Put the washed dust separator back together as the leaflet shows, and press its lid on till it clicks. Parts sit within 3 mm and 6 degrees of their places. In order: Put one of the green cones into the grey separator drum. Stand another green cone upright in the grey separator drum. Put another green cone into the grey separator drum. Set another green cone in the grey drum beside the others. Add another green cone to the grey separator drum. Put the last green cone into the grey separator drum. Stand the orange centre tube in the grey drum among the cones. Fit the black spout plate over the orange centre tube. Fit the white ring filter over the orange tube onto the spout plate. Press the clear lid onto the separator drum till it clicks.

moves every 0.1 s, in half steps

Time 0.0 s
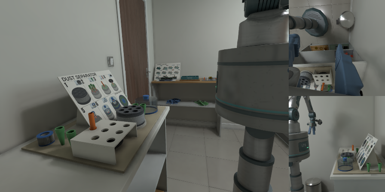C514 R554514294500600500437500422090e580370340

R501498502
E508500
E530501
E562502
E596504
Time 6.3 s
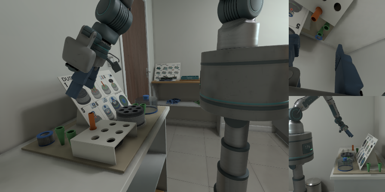C514 R444522355442582496501496400090e529390381

R492500526508500504500
R498498514
hold
hold
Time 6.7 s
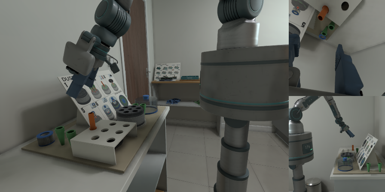C514 R443523358441581499501500400090e528391382

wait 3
R506494500
R508494500
hold
hold
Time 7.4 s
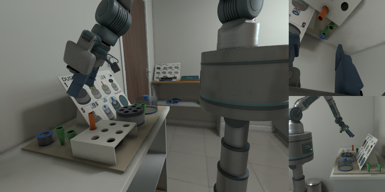C514 R443522358441581499501500400090e529390382

hold
R492518506502500500460
R476540512502500500460
R460564515500500500460
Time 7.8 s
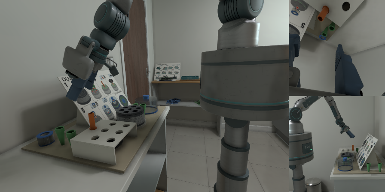C514 R441526359441581500501501400084e526394381

R454576517500500500460
R458574517500500500480
R464560513
R476540510
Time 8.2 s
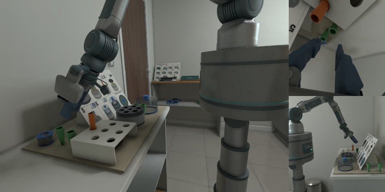C514 R431542362442581500501501400041e517409382

R486524508
R494510504
R498504502
hold
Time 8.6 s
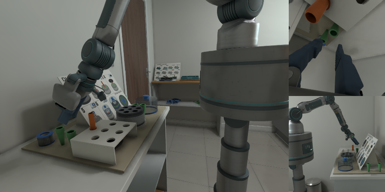C514 R428546363442581500501500400041e514414383

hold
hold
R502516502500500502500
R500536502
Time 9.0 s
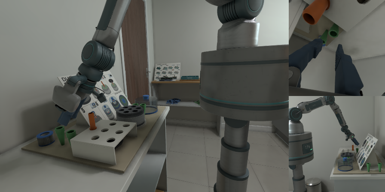C514 R428549363441581500501501400041e514415382

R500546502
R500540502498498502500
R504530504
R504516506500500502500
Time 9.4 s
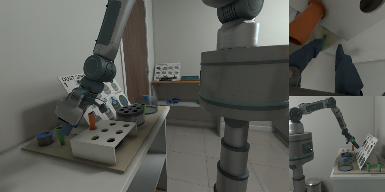C514 R427557364441581499502500400041e511423382

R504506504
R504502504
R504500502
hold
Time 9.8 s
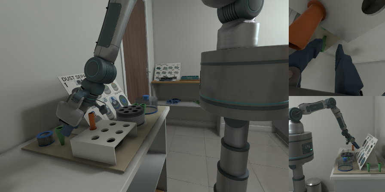C514 R427558364440580499502500400041e511424382

hold
hold
R494492508500508502500
R480484516502516506500
R466476524502526508500
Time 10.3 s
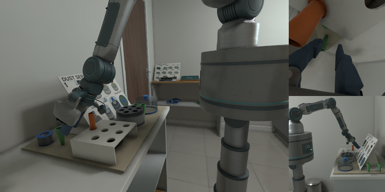C514 R425557366439579503496501400041e511424382

R457472528502532510500
R454470528503534510500
R456472529501532510500
R462474524502528510500
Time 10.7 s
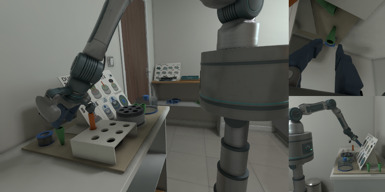C514 R415551371437575518473501404041e510427381

R470478521502524508500
R481482513502516506500
R491488510501510504500
R498494505502506504500
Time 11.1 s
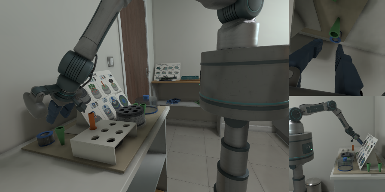C514 R410549375437573528461501408041e510431381

R499494503
hold
hold
hold
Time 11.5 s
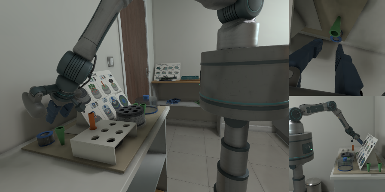C514 R409548375436572529460501409041e510431380

R504514500
R504530498499500503500
R504538500
R504534500
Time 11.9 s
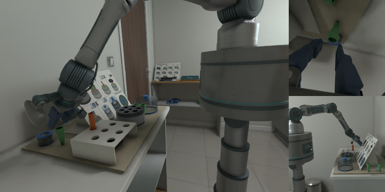C514 R409555375436571528459500409041e509436380

R505522502
R506514504
R504504505
hold
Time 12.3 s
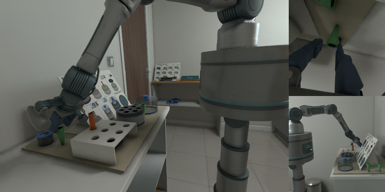C514 R409558375436571528459500409041e509439380

hold
R504498500
hold
hold
R503496501500500500485
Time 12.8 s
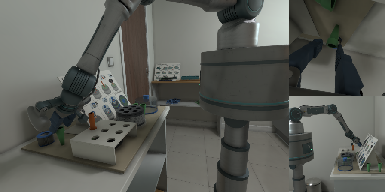C514 R409558375436571528460500409041e509440380

hold
hold
hold
R505492502
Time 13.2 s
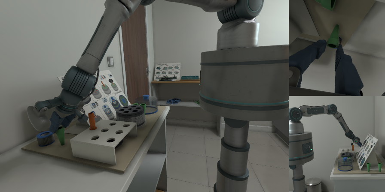C514 R409558375436571528460500409031e509440380

R510476502
R516458506500500500493
R535446515500500500504
R557446525
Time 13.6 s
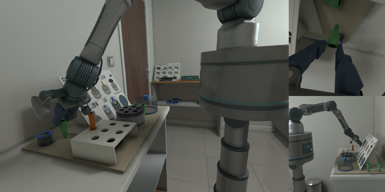C514 R414550377436571528460499408031e510431381

R573448536
R580452543
R582460551
R582468558502500499500
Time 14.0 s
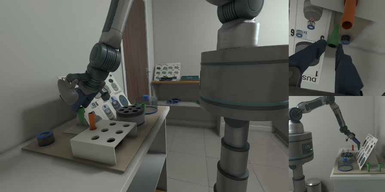C514 R430541386436571527460499408031e514413384

R581474565
R580480568499498498500
R579482568499498498500
R579484568502498499500
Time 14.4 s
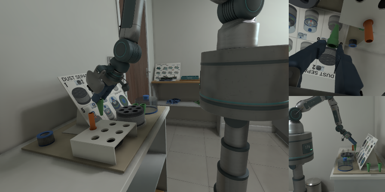C514 R447537400435572526462499407031e517402391

R578482562502496499500
R574482558500496500500
R564482548500496500500
R553484537502496499500
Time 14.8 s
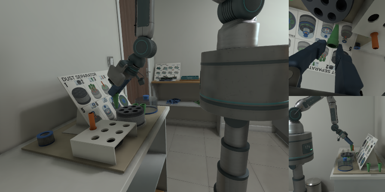C514 R461534412434572524466500406031e519395399

R537486524502496499500
R523492515
R512494509
R508496504
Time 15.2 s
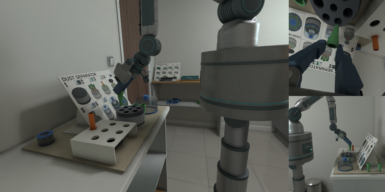C514 R465533415434572523467500406031e520393402

R507496502
hold
hold
hold
R501516504
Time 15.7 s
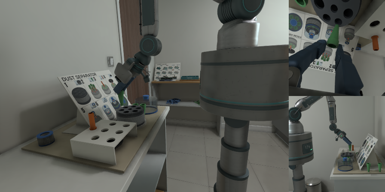C514 R465533415434572523467500406031e520393402

R498538507499500503500
R498558505
R501566502
R503560501
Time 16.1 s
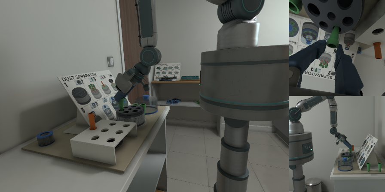C514 R464544416434571523467500406031e514404402

R504548501
R504532501
R504518501
R503508501
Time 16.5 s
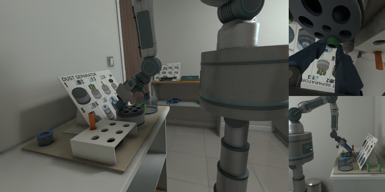C514 R464552415434571523467499406031e510412401

R504504501
hold
hold
hold
R503498501500500500510
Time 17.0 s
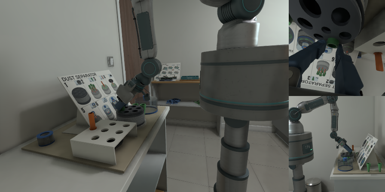C514 R464553415434571523467499406031e510413401

hold
hold
hold
R504488501
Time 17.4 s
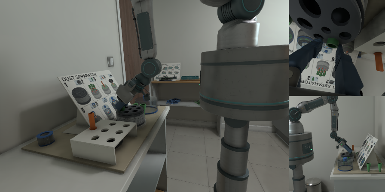C514 R464553415434571523467499406041e510413401

R503470497
R502448495
R501434497
R502434499
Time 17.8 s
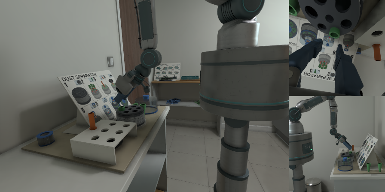C514 R464542415434571523467499406041e514404401

R503444503
R503460503
R501474504
R503484503
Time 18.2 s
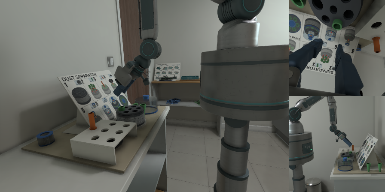C514 R464535415434571523467499406041e518396402

R503488503
hold
hold
hold
R502496499 B501504500
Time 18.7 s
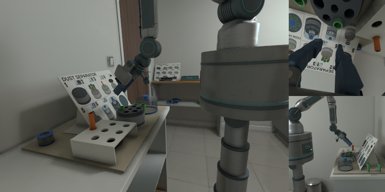C514 R464534416434571523467499406041e519394403

B503516500
B505531500
B506540499
B506538499
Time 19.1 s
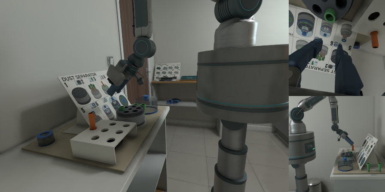C514 R456534409434571523467499406041e511394395

B505527500
hold
hold
hold
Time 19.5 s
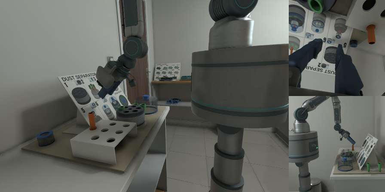C514 R451534404434571523467499406041e505394391

hold
hold
hold
hold
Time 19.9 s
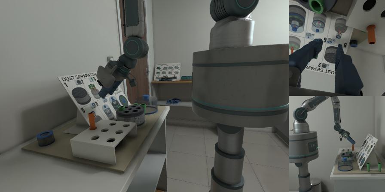C514 R451534404434571523467500406041e505394391

hold
R496498489500494494500
R487500475498486488500
R477502463498480482500
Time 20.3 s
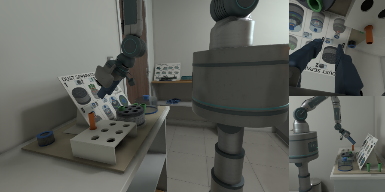C514 R449535401436574520471500404041e506393391

R473502458498474478500
R472508455498470476500
R474514458497470476500
R475518459499470476500
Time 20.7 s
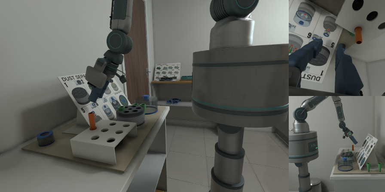C514 R443537392446584507491503400041e507392392

R475518462498468478500
R477518464500468478500
R479516471501468478500
R483514472500468478500
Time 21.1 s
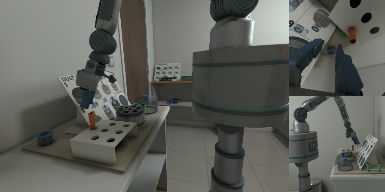C514 R437542385461592497515503401041e504397393

R483510477501468480500
R486508480502468480500
R488506484502468480500
R490508486501468479500
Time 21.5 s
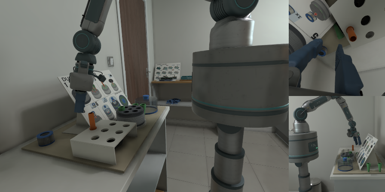C514 R434544381477597491538500408041e500402394

R491506490502468479500
R493506492503466479500
R493504492502466480500
R494504494503468481500
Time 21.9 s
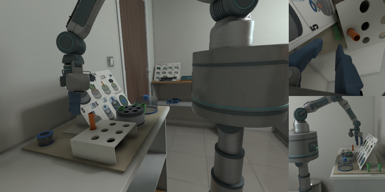C514 R431546379495599489559494420041e497410394

R496506495504468481500
R497508495502468481500
R498510493502468480500
R497516491503468480500
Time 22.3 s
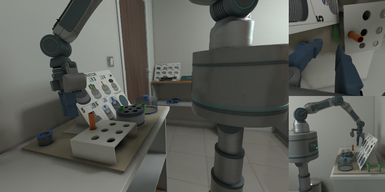C514 R430548378512599492575486436041e493421392

R500524487503468482500
R502530483504466482500
R506534479503468483500
R510532481503472485500
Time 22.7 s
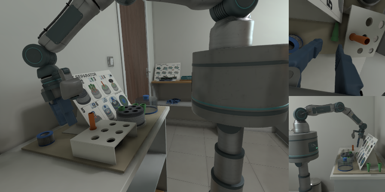C514 R430555374527596500586476455041e490438388

R512524488503478488500
R510514493502484490500
R509508495502490495500
R508504497501494497500
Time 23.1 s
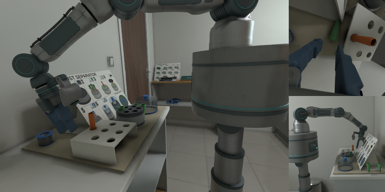C514 R431559372534594505589470466041e489449385

hold
hold
hold
hold
R512516505504502501497
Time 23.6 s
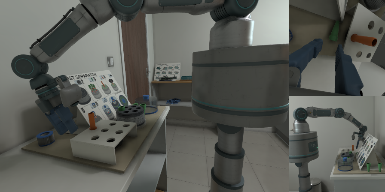C514 R431560372534594506589470467041e489450385

R521534508509502503500
R525546507
R521542506
R515534506
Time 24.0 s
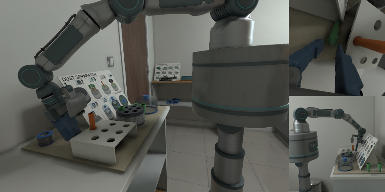C514 R435568373533594509589472465038e490453384

R510522505
R505508503
R504504501
R504500501
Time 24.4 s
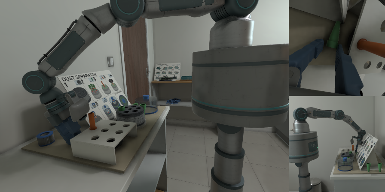C514 R435572374533594509589472465038e490456384

hold
hold
R504494501494502502500
R504492501489504504500
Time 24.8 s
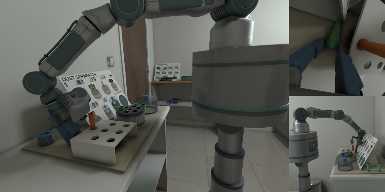C514 R436572373533594508589472465038e490455385

R503492501489504504500
R502492499491502503500
hold
hold
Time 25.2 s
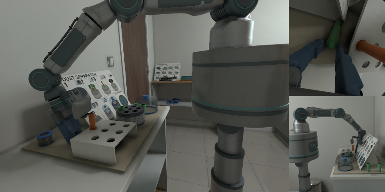C514 R436572374531595501589471465038e489451387

R503496501498500501500
hold
hold
hold
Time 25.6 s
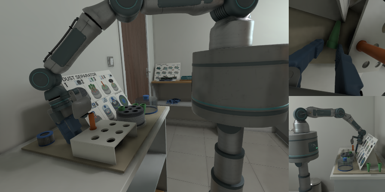C514 R435571374531595500589471465038e489450387

R504496499500500500488
hold
hold
hold
R499492492
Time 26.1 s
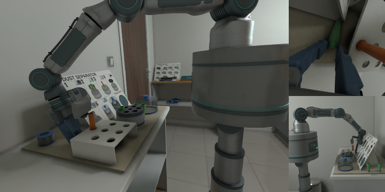C514 R435571373531595500589471465029e489451387

R489480476500500500496
R482466472501500504500
R485456482505498509500
R492440503509496518500
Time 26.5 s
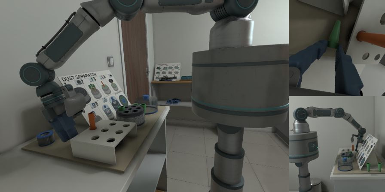C514 R432566369528596502590474465028e490448384

R505424520511492526500
R516416533512492530500
R525422542510490528500
R529438558506492530500
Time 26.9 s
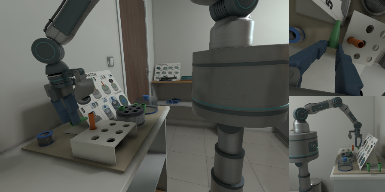C514 R434550375508599510595496470028e495419384

R533456578501494531500
R536470589497496532500
R541480594491496534500
R548486584486498531500
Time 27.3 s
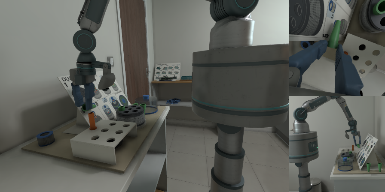C514 R441544393483598508594519473028e502399395

R554490572481500528500
R558490558476502526500
R562488542472502525500
R569486524469502522500
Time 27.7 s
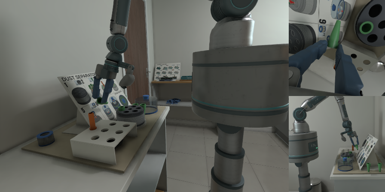C514 R452542406464593492589532468028e506392410

R568484512468504518500
R565478502467506516500
R561476495465506515500
R558474491464506513500
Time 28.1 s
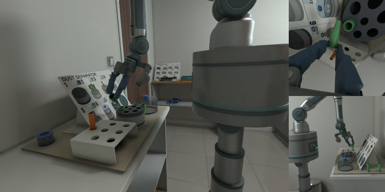C514 R465538407452583473584534457028e509390423

R555474489464506513500
R551474488464508512500
R545474489465510510500
R540478492465512510500
